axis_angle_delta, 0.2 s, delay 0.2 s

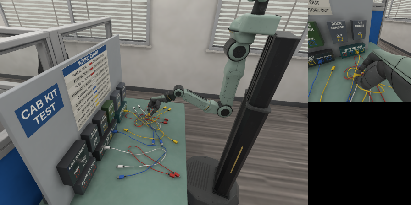R 531 157 108, 22 51 -83, 90 -43 -2, 1, tips 20 41 148, 22 69 150, 8 54 76, -14 52 67. Base. Camera 145 1074 816, 31 -79 -53, -92 -39 4

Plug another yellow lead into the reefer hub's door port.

position: 4.6 -3.2 -0.4; rotation: -0.04 -0.01 -1.00 16.9; gripper: 0.0; thumb: 0.6 3.6 -1.6; index: 0.8 -3.6 -1.8; middle: 0.0 -0.1 0.0; ring: 0.0 0.0 0.0
base: 0.0 0.0 0.0
